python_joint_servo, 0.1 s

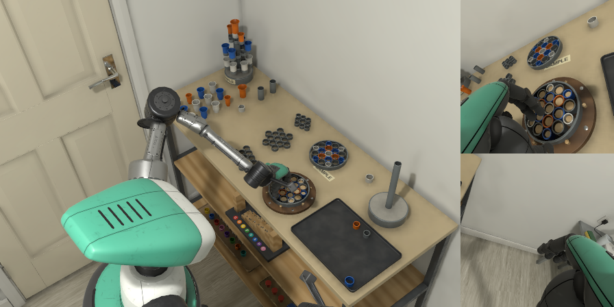R joints 77 68 -42 129 70 -95 52, 455 -229 262, 0 0 -100, 100 0 0, 96, tips 15 -12 123, 21 106 124, 4 106 125, -13 107 122, -28 104 102. L joints -21 119 13 127 55 -70 112, 464 368 103, 4 7 -100, -68 -73 -8, 38, tips 15 -21 125, 23 -73 126, 6 -74 125, -10 -40 66, -21 -39 59. Torso joints 221. Base. Camera 154 -680 1395, 11 69 -71, 97 -23 -8
right.servo_j([1.339, 1.186, -0.741, 2.257, 1.214, -1.654, 0.905])
right.gripper.move(0.096)
right.move_thumb(0.015, -0.012, 0.123)
right.move_index(0.021, 0.106, 0.124)
right.move_middle(0.004, 0.106, 0.125)
right.move_ring(-0.013, 0.107, 0.122)
right.move_little(-0.028, 0.104, 0.102)
left.servo_j([-0.367, 2.083, 0.227, 2.221, 0.960, -1.217, 1.960])
left.gripper.move(0.038)
left.move_thumb(0.015, -0.021, 0.125)
left.move_index(0.023, -0.073, 0.126)
left.move_middle(0.006, -0.074, 0.125)
left.move_ring(-0.010, -0.040, 0.066)
left.move_little(-0.021, -0.039, 0.059)
torso.move(0.221)
base.move(0.000, 0.000, 0.000)

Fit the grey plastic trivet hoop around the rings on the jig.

right.servo_j([1.335, 1.187, -0.743, 2.257, 1.211, -1.650, 0.905])
left.servo_j([-0.231, 2.069, 0.236, 2.305, 1.058, -1.310, 1.918])
left.gripper.move(0.059)
left.move_thumb(0.015, -0.010, 0.124)
left.move_index(0.023, -0.084, 0.126)
left.move_middle(0.006, -0.084, 0.125)
left.move_little(-0.022, -0.039, 0.059)
torso.move(0.222)
